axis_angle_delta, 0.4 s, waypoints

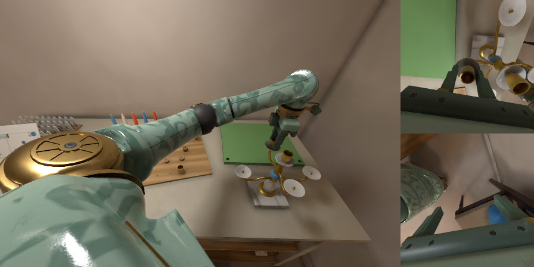R 304 -399 771, 0 0 -100, 58 -82 0, 110. L 576 184 1013, -1 0 -100, -77 -64 1, 38. Base. Head 50 41. Camera 118 65 1389, 48 58 -66, 77 -64 0

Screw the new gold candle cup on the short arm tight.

right position: 0.0 0.0 0.0
left position: -0.1 -0.1 0.0; rotation: 0.01 0.00 1.00 41.4
base: 0.0 0.0 0.0
